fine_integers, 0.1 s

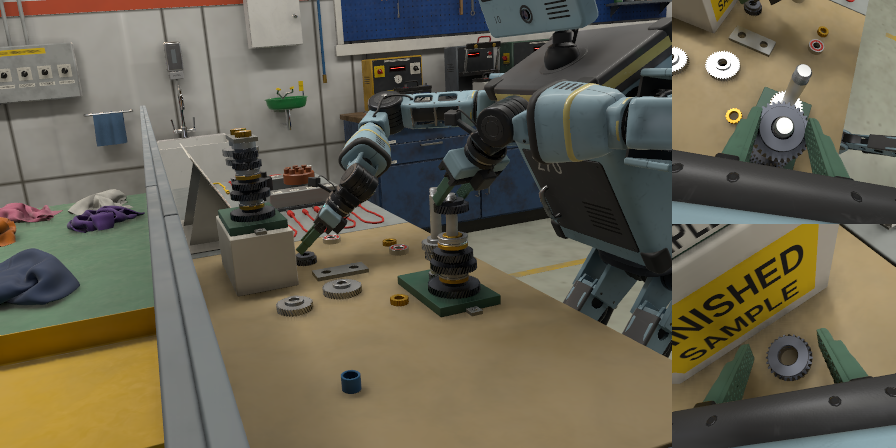R 642 -291 50, 65 -28 -71, -39 -92 0, 69. L 438 94 214, 12 -70 -70, -98 -17 0, 47. Base. Camera 969 1089 475, -28 -92 -26, -95 31 -8
64173,-29143,4959,27097,-5560,11231,6899,43772,9354,21400,19285,-16163,8002,4720,0,0,0

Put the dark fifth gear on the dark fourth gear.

64103,-29103,3125,27107,-5550,11217,6898,43812,9398,17844,19278,-16144,8027,3507,6,-4,-1
